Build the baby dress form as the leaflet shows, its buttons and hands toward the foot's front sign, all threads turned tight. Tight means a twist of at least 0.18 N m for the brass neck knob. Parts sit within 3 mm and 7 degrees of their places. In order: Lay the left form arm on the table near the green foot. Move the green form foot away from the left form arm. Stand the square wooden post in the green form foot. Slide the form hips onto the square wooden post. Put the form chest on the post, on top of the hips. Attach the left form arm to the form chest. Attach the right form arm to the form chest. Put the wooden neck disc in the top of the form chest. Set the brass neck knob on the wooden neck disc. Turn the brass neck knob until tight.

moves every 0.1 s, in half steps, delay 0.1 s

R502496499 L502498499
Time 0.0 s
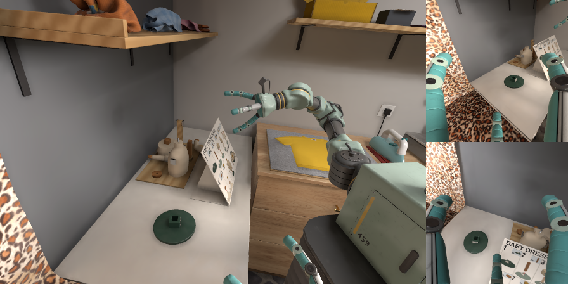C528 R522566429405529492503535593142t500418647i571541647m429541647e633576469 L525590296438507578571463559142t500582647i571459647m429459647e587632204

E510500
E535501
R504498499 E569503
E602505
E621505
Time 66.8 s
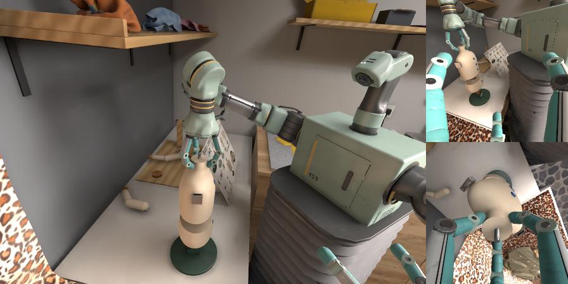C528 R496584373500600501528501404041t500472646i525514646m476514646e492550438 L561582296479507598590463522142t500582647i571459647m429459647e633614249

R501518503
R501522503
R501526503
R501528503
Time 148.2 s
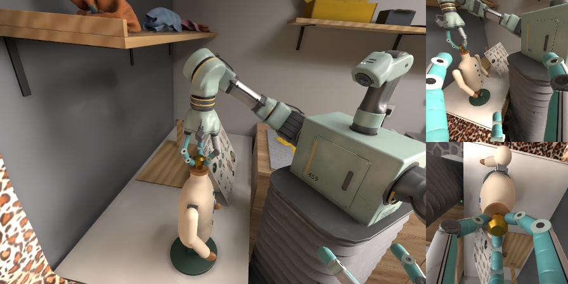C528 R496582373500600500418500558028t500478646i520510646m481511646e499533443 L561582296479507598590463522142t500582647i571459647m429459647e632614249

R501496503500638500500
R501496503500640500500
R499496502500640500500
R499496502500640500500
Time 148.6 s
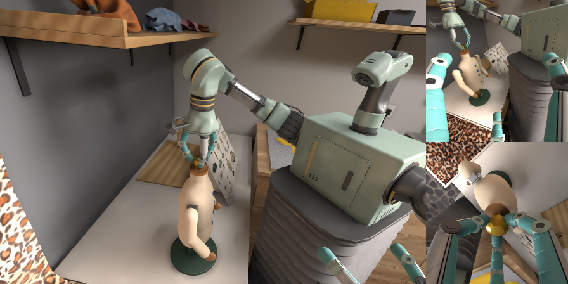C528 R496582373500600500487500599028t500479646i520511646m481511646e498535442 L561582296479507598590463522142t500582647i571459647m429459647e632614249

R501496503500638500500
R500496504499638502500
R500496504500640500500
R500496504500640500500
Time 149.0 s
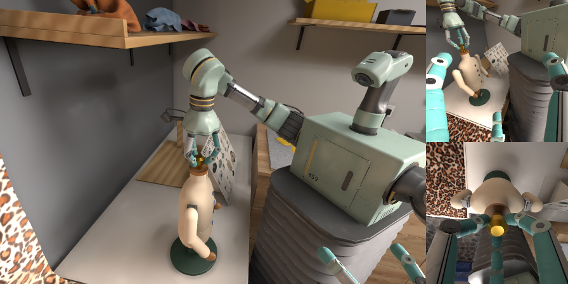C528 R495583373500600500564500577028t500479646i520511646m481511646e497537442 L561582296479507598590463522142t500582647i571459647m429459647e632614249

R500496504498640499500e488524493
R500496504500638500500
R502496505500638500500
R503496503500640500500
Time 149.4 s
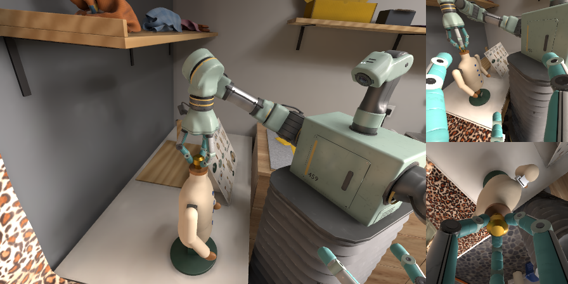C528 R495583373500600500600500505028t500479646i520511646m481511646e496541442 L561582296479507598590463522142t500582647i571459647m429459647e633614249

R503496503500640500500
R503496503500636500500
R503496503500614500500
R503496503500586500500
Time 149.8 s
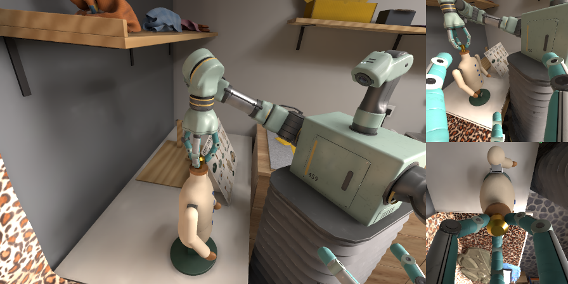C528 R495583373500600500572500431028t500479646i520511646m481511646e494544441 L561582296479507598590463522142t500582647i571459647m429459647e633614249

R503496503500550500500
Ri475490486m521486487
hold
hold
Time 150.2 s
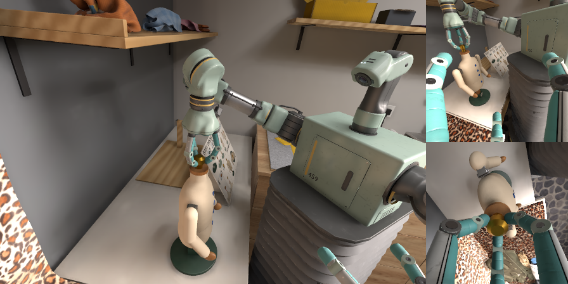C528 R495583374500600500549500413028t500479646i520510646m482512646e493546440 L561582296479507598590463522142t500582647i571459647m429459647e633614249

Ri474491486m520485488
hold
hold
R501494503
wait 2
R503494503500546500500
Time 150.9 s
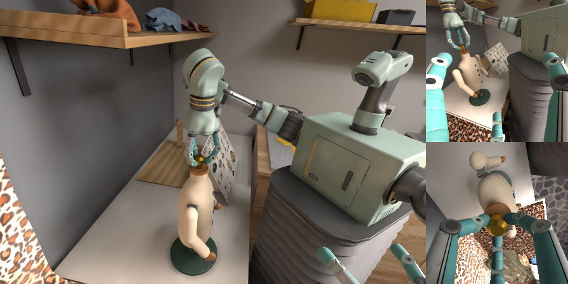C528 R495583374500600500549500413028t500479646i520510646m482511646e493545440 L561582296479507598590463522142t500582647i571459647m429459647e633614249

R503494503500582500500
R503494503500580500500
Ri473492486m519484487
hold
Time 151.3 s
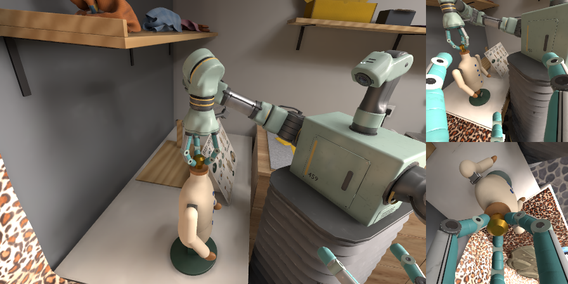C528 R495583374500600500518500402028t500479646i521509646m483512646e493547440 L561582296479507598590463522142t500582647i571459647m429459647e633614249

hold
Rt501517492i471495486m517481488
R503494503500504500500
R503494503500516500500
R503494503499528502500
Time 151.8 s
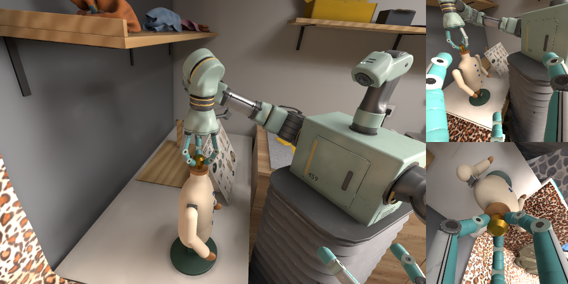C528 R495583374500600500512500401028t500479646i521509646m483513646e493547440 L561582296479507598590463522142t500582647i571459647m429459647e633614249

R501494503499526502500t501516492i471496486m517480487
hold
hold
Rt501516493i471497486m517478487
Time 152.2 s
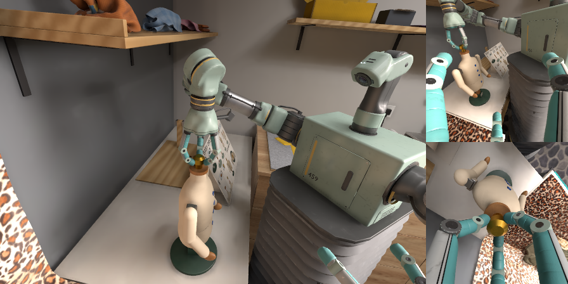C528 R495582374500600500500500400027t500479646i520509646m482513646e493548440 L561582296479507598590463522142t500582647i571459647m429459647e633614249

hold
Rt501516493i471498486
hold
R503494503498510499500t501519490i467497482m521475482
R503494503498526499500t501520490i466496482m522474482
R503494503500532500500t501520490
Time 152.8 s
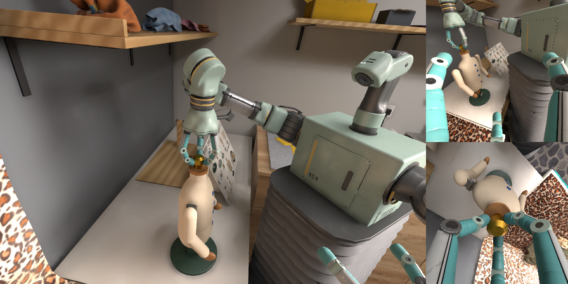C528 R495582374500600500498500400027t500479646i520509646m482513646e493548439 L561582296479507598590463522142t500582647i571459647m429459647e633614249

R503494503500524500500t501520490i466496481
Rt501520490i466497481m521473482
Rt501520490
hold
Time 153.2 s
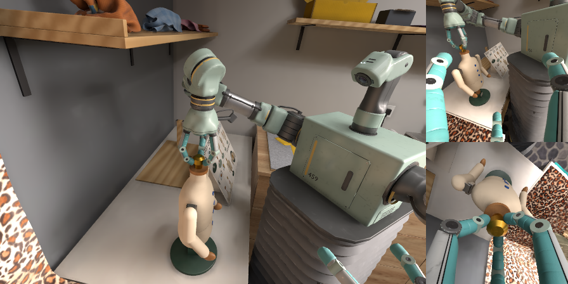C528 R496582374500600500487500401027t500479646i519509646m482513646e492548439 L561582296479507598590463522142t500582647i571459647m429459647e633614249

hold
hold
Rt501520490i465498481m520472481
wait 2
R501494503500492500500t501516492i471500485m516474485
R501494503500482500500t501513494i475501489m513477488
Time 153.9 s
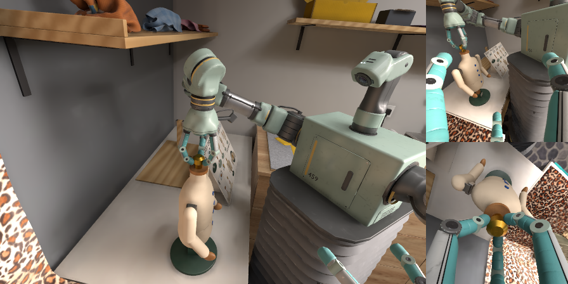C528 R496582374500600500487500401027t500479646i519509646m481513646e492548439 L561582296479507598590463522142t500582647i571459647m429459647e633614249

R501494503500480500500t501511495i479501491m512480490
R501494503500486500500t501510496i483499493m511483492
R501494503500492500500t501510496i492493496m512488493
R501494503500494500500t501510497i495491497m511490494
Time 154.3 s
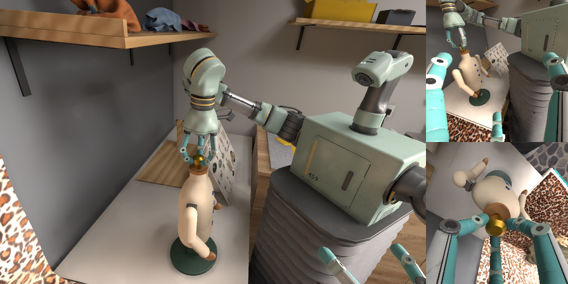C528 R496582374500600500498500400029t500477646i513516645m478509646e493548439 L561582296479507598590463522142t500582647i571459647m429459647e633614249

R501494503500494500500t501509496i495492497m511491494
R501496503500492500500t501509496i496492497
R503496503500492500500t501510496m510493495
R503496503500492500500i497492497
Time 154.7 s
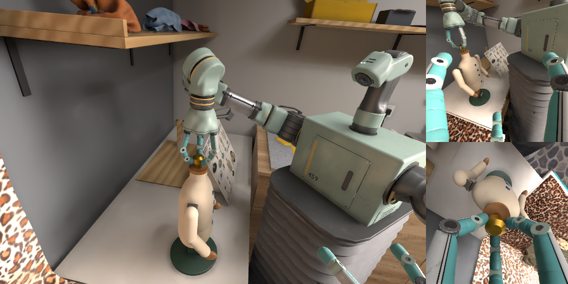C528 R495582374500600500502500400029t500476647i514515646m479508646e493547439 L561582296479507598590463522142t500582647i571459647m429459647e633614249

Rt501510497m509494496
Ri497491498
Rm508494496
Ri497491497
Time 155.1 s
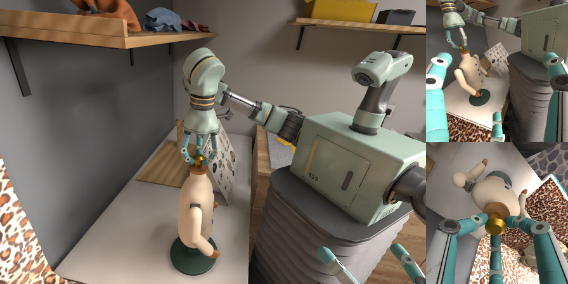C528 R496582374500600500505500400029t500475647i516513646m480509646e493547440 L561582296479507598590463522142t500582647i571459647m429459647e633614249

hold
hold
Rt500510496i496491497m507495497
hold
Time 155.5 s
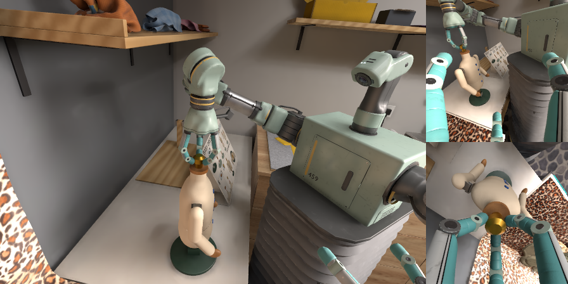C528 R496582374500600500505500400029t500475647i517512646m480509646e493547440 L561582296479507598590463522142t500582647i571459647m429459647e633614249

R502498501
Ri497490497m506496497
hold
R501498503
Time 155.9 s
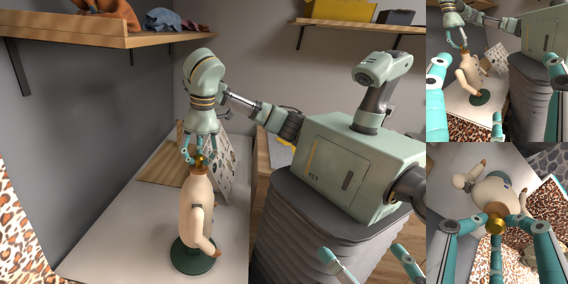C528 R496582374500600500505500400029t500475647i518512646m481509646e493547439 L561582296479507598590463522142t500582647i571459647m429459647e633614249

hold
hold
R501496503t500505498i498496498m503498498
R501492503t500499500i499500500m500499500
R501480503t500498500i501501500m499501500
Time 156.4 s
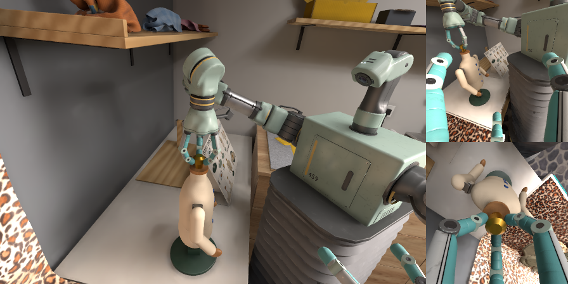C528 R496582374500600500505500400030t500475647i519511646m481510646e493547439 L561582296479507598590463522142t500582647i571459647m429459647e633614249

R503466503497498503500t500498500i502501500m497501500
R505456504494500510500t500497500i503502500m497502500
R510450508487500521500t500493500i507504500m493505500
R516444513476500538500t500491499i510506500m490507500
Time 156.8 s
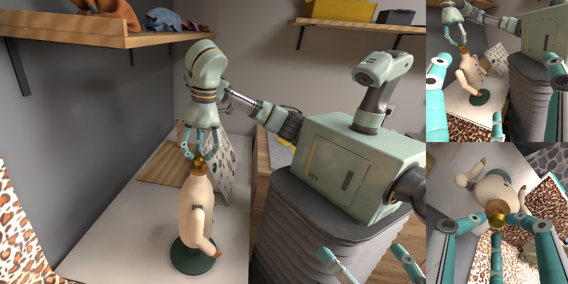C528 R496577374497600498505498400036t500471647i521513646m478511646e494544440 L561582296479507598590463522142t500582647i571459647m429459647e633614249

R523438518466500551500m492506500
R528434522460500562500t500497499
R531432523459500563500
R532440522461500560500i501500500
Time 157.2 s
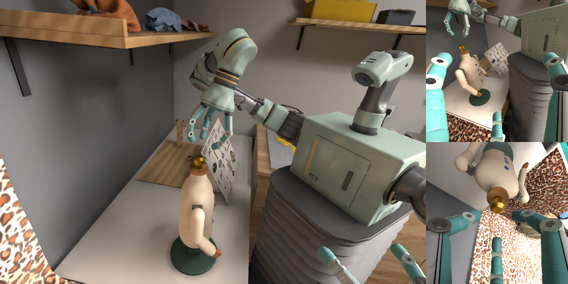C528 R498566376468592479509481402055t500464646i530518646m469517646e496541447 L561582296479507598590463522142t500582647i571459647m429459647e633614249

R527454518466500551500
R517472511478500532500
R508486507
hold
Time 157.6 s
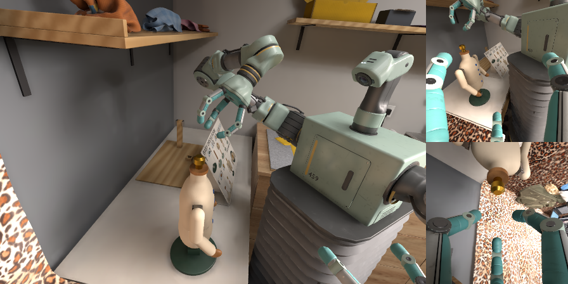C528 R502559378444575464516467407056t500464646i531518646m469518646e499538454 L561582296479507598590463522142t500582647i571459647m429459647e632614249

R501498503
hold
hold
hold
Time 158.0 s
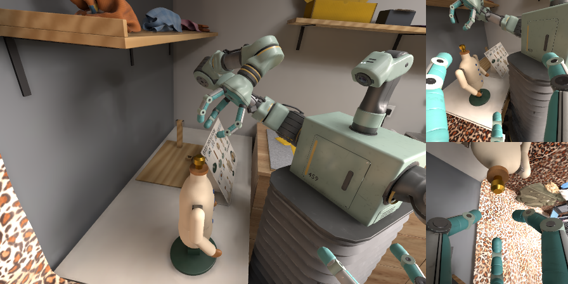C528 R502558378444574464516467407056t500464646i531518646m469518646e500538454 L560582296479507598590463522142t500582647i571459647m429459647e632614249

hold
hold
hold
hold
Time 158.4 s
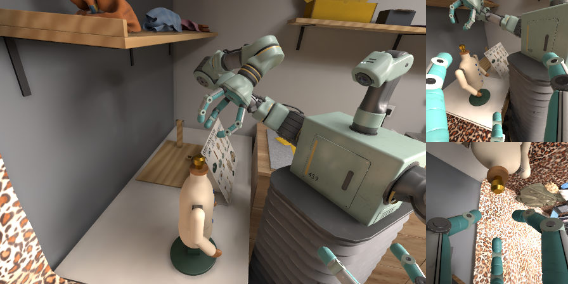C528 R502558378444574464516467407056t500464646i531518646m469518646e500538454 L561582296479507598590463522142t500582647i571459647m429459647e632614249

hold
hold
hold
hold
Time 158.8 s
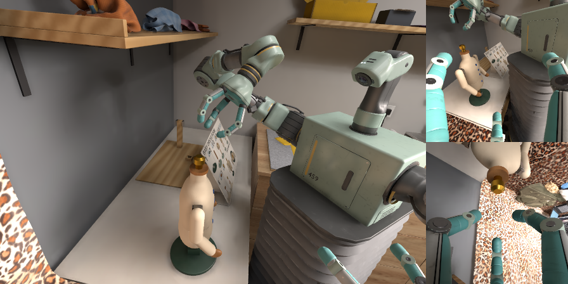C528 R502558378444574464516467407056t500464646i531518646m469518646e500538454 L561582296479507598590463522142t500582647i571459647m429459647e632614249

done
